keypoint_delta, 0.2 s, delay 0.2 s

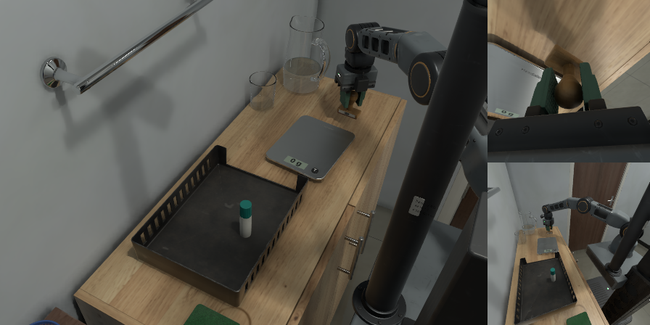R 299 739 1051, 0 100 -1, 98 0 21, 30. Camera 821, 0 68 73, 100 0 0

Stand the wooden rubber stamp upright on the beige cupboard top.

R500505500530500508472500495
